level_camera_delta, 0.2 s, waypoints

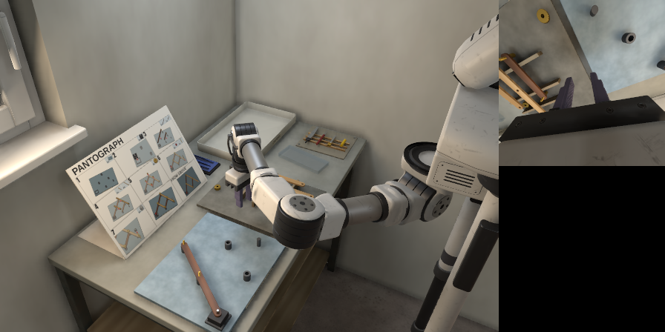R -10 823 968, 0 100 -1, -66 -1 -75, 32. Camera 928, 0 59 81, 100 -1 0

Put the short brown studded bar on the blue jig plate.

R535503544501499500500
